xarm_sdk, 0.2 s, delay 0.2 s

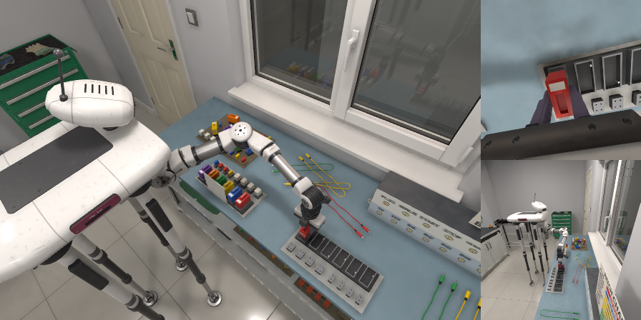R 512 -533 78, 1 0 -100, -2 -100 0, 29. Base. Camera 6 -773 1127, 43 51 -75, 67 -73 -10
arm.set_servo_cartesian([512.2, -533.1, 78.3, 179.9, -0.3, -0.9])
arm.set_gripper_position(227)
base.move(0.0, 0.0, 0.0)

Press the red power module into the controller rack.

arm.set_servo_cartesian([511.3, -532.6, 62.3, 180.0, -0.3, -0.9])
arm.set_gripper_position(0)
base.move(-0.1, 0.0, 0.0)
